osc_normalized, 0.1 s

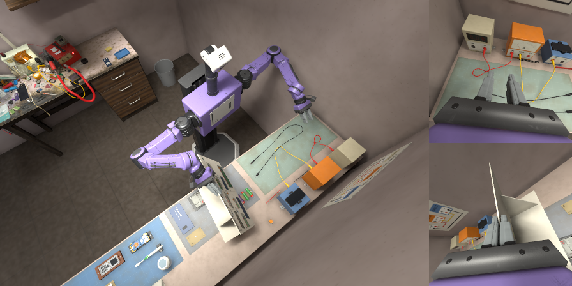R 485 -370 390, 81 8 -58, -27 -82 -50, 7. L 516 363 229, 76 -10 -65, -14 -99 -1, 30. Base. Camera 663 -489 1363, -35 26 -90, 68 73 -5

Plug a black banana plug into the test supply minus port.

[0.000, 0.000, 0.000, 0.000, 0.000, 0.000, 0.99, 0.000, -0.117, -0.036, 0.001, -0.001, -0.109, 0.37, 0.000, 0.000, 0.000]
